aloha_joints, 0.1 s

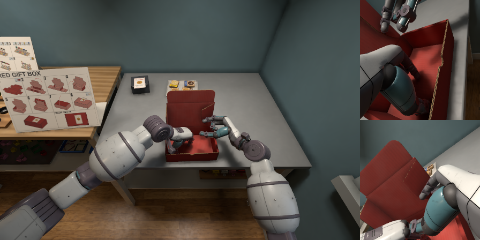R joints 2 13 0 109 63 -43 29, 607 -118 139, 25 91 -32, 97 -26 1, 36, tips 21 18 153, 22 94 154, 9 55 93. L joints 34 29 -51 104 40 -61 -1, 565 -16 23, 0 -1 -100, -61 79 -1, 37, tips 22 -18 153, 22 -97 155, 9 -54 93. Torso joints 570. Base. Head 0 48. Camera 102 0 748, 67 0 -74, 0 -100 0
[0.586, 0.508, -0.882, 1.815, 0.706, -1.063, -0.025, 0.31, 0.022, -0.018, 0.153, 0.022, -0.097, 0.155, 0.009, -0.054, 0.093, 0.041, 0.226, 0.006, 1.901, 1.091, -0.755, 0.509, 0.31, 0.021, 0.018, 0.153, 0.022, 0.094, 0.154, 0.009, 0.055, 0.093, 0.570, 0.000, 0.000, 0.000, -0.001, 0.839]

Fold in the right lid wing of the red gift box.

[0.584, 0.504, -0.886, 1.800, 0.702, -1.056, -0.031, 0.34, 0.021, -0.017, 0.154, 0.022, -0.102, 0.155, 0.009, -0.054, 0.092, 0.067, 0.217, -0.027, 1.882, 1.015, -0.707, 0.573, 0.31, 0.021, 0.018, 0.153, 0.022, 0.097, 0.154, 0.009, 0.055, 0.093, 0.569, 0.000, 0.000, 0.000, -0.002, 0.839]
